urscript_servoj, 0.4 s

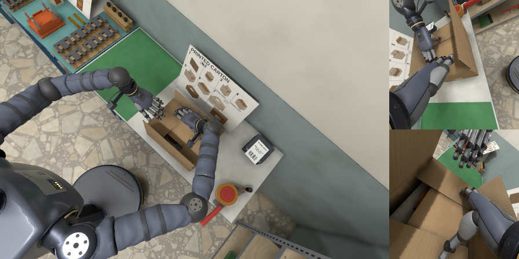R joints 82 43 -98 65 127 -59 -71, 614 -238 978, 0 0 -100, 20 98 0, 96, tips 15 -37 106, 21 129 107, 4 131 107, -13 131 104, -31 125 83. L joints 64 10 -54 84 65 -91 -17, 536 -26 1059, -4 22 -98, -23 95 22, 29, tips 56 -104 74, 27 -143 97, 5 -153 102, -18 -145 97, -40 -123 85. Torso joints 785. Base. Camera 314 -335 1969, 30 6 -95, 56 -82 13
servoj([1.4388, 0.7555, -1.7127, 1.1313, 2.2111, -1.0222, -1.2447]) # right
rq_move(0) # right
set_thumb([0.015, -0.037, 0.106]) # right
set_index([0.021, 0.129, 0.107]) # right
set_middle([0.004, 0.131, 0.107]) # right
set_ring([-0.013, 0.131, 0.104]) # right
set_little([-0.031, 0.125, 0.083]) # right
servoj([1.1128, 0.1789, -0.9370, 1.4663, 1.1335, -1.5949, -0.2980]) # left
rq_move(177) # left
set_thumb([0.056, -0.104, 0.074]) # left
set_index([0.027, -0.143, 0.097]) # left
set_middle([0.005, -0.153, 0.102]) # left
set_ring([-0.018, -0.145, 0.097]) # left
set_little([-0.040, -0.123, 0.085]) # left
set_torso([0.785])
set_base([0.000, 0.000, 0.0000])

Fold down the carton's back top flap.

servoj([1.4335, 0.7570, -1.7148, 1.1313, 2.2102, -1.0215, -1.2464]) # right
set_thumb([0.017, -0.036, 0.108]) # right
set_index([0.021, 0.130, 0.107]) # right
set_middle([0.005, 0.128, 0.110]) # right
set_ring([-0.013, 0.130, 0.104]) # right
servoj([0.8776, 0.3385, -0.8571, 1.8958, 0.9561, -1.2800, -0.2387]) # left
set_middle([0.005, -0.153, 0.101]) # left
set_little([-0.040, -0.123, 0.084]) # left
set_base([0.000, 0.000, 0.0002])
